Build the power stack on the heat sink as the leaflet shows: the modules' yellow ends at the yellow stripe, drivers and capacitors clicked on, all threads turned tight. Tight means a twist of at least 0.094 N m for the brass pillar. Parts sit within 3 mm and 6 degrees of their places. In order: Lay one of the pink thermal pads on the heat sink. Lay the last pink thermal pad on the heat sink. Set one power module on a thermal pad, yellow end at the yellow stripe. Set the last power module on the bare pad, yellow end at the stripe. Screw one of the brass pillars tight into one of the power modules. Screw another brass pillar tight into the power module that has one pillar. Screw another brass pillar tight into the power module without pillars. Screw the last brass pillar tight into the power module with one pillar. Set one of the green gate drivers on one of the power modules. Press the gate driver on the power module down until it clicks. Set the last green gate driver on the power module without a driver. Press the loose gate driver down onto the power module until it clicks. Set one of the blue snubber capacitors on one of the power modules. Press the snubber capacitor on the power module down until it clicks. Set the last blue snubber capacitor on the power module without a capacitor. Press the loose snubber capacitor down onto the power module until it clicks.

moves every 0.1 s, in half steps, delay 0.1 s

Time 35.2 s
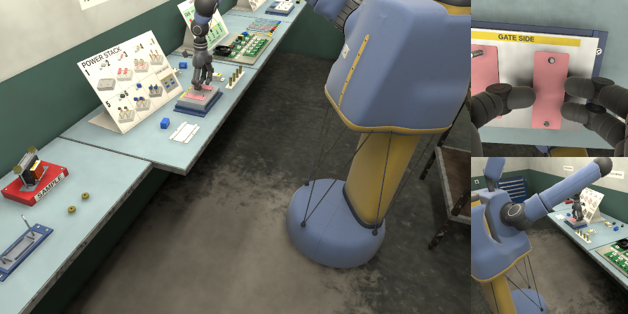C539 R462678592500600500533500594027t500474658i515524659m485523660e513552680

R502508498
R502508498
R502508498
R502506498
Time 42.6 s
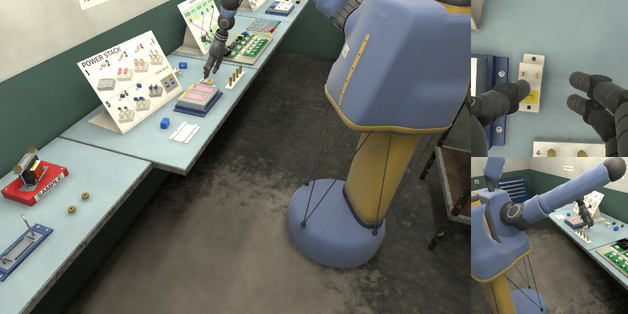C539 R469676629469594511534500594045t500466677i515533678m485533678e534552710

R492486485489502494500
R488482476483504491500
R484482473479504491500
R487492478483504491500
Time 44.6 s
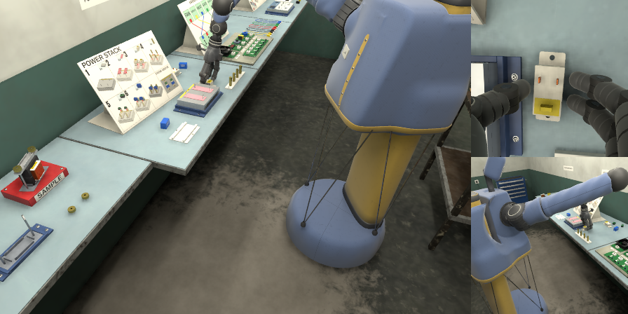C539 R465685623476597498538511592045t500466677i515533678m485533678e532565715

Rt500505500i500495500m500494500
hold
Rt500505500i500495500m500494500
Rt500505500i500495500m500494500
Rt500505500i500495500m500494500
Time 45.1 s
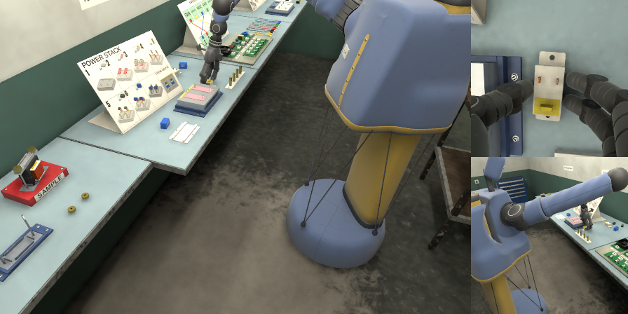C539 R465685623476597498538511592035t500470677i515528678m485528678e532565715

Rt500499500i500495500m500498500
Rt500504499i500497499m500496499
Rt500512496i500492497m500491497
Rt500519493i500488495m500486495
Rt500521492i500486495m500484494
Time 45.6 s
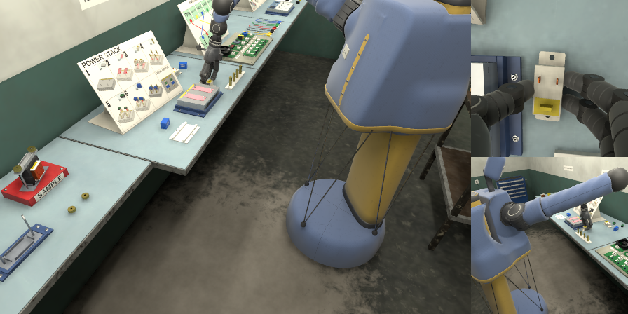C539 R465685623476597498538511592030t500472677i515524678m485525678e532565715

R503484496t500520493
R503464496500504500500i500485495
R500440488496518497500
R496420475493540493500
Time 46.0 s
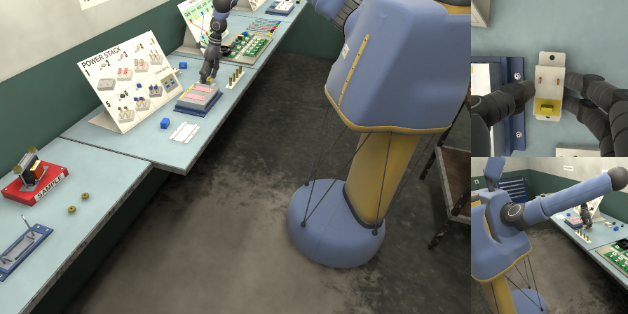C539 R465681622477597498540512591029t500473676i515524678m485525678e533564715

R493420465489558490500e487462466
R493434456487570490500e480466458
R491452454489574490500e472480457
R491466456490576488500e467490454
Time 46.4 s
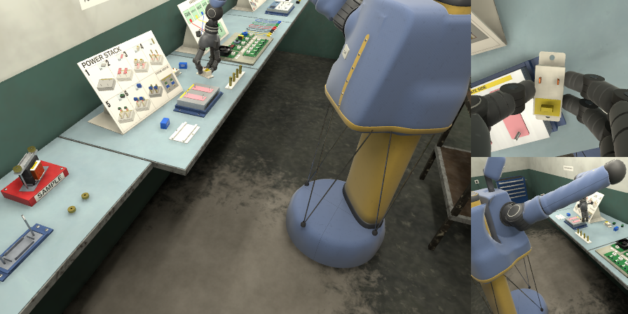C539 R464666615482598499575515565029t500473676i515524678m485525678e531556709

R491472454490576488500e469484451
R493476456492576489500e476464444
R493478454494578489500e476470446
R495482455496576489500e472486449
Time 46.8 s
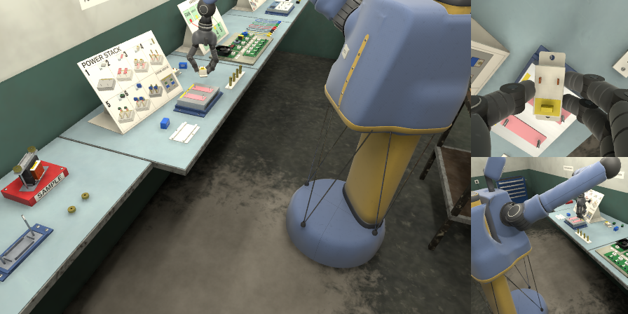C539 R462662606490600500598510515029t500473676i515524678m485525678e525551698

R493486454498576489500e476478446
R490488458500576490500e476478444
R493488456500578490500e474496449
R493492454502578490500e474496449
